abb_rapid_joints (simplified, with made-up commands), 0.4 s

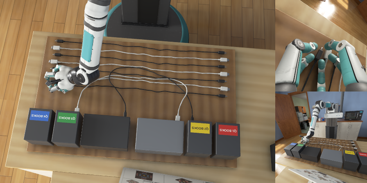R joints 19 80 69 108 -48 66, 598 -371 39, -10 -71 -69, -91 34 -23, 37, tips 0 -27 146, 25 -8 147, 16 22 147, -14 22 146, -25 -8 146. Torso joints 852. Base. Camera 1075 31 1412, -31 -2 -95, -7 100 0
MoveAbsJ [18.9,80.3,69.0,108.3,-48.1,66.1], v10, fine, tool0;
g_MoveTo 37.2;
Set_thumb [0.0,-27.0,146.5];
Set_index [25.4,-8.2,146.9];
Set_middle [15.7,21.5,146.7];
Set_ring [-14.5,21.7,146.1];
Set_little [-24.5,-8.2,145.9];
Set_torso [851.9];
Set_base [0.0,0.0,0.0];

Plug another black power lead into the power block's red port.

MoveAbsJ [18.9,80.8,68.8,108.0,-48.0,66.4], v10, fine, tool0;
g_MoveTo 23.5;
Set_thumb [0.0,-18.9,146.5];
Set_index [16.2,-5.1,147.0];
Set_middle [10.6,14.3,146.7];
Set_ring [-10.7,15.2,147.2];
Set_little [-17.8,-5.4,146.8];
